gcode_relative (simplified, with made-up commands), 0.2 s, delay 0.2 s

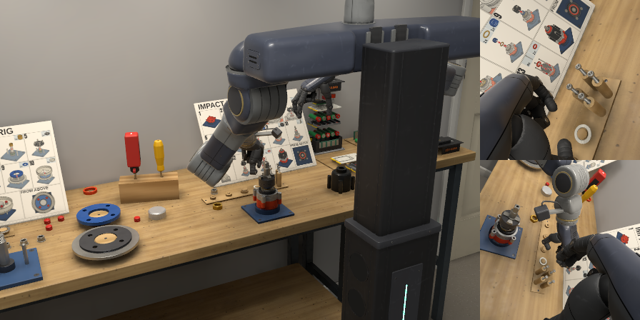R 500 -197 275, -1 -1 -100, 30 95 -1, 82, tips 15 -2 124, 24 95 126, 6 95 125, -10 40 66, -22 39 59. L 596 -40 69, 0 -1 -100, -77 64 0, 23, tips 16 -20 106, 17 -74 107, 6 -44 74, -10 -40 66, -21 -39 59. Base. Camera -891 692 743, 85 -39 -36, -42 -91 -2

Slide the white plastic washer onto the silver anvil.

T1 G91 G1 X0.0 Y0.0 Z0.0 A0.0 B0.0 C0.0 S82.2
T2 G91 G1 X-0.3 Y-0.4 Z-4.3 A0.0 B0.0 C0.0 S23.8
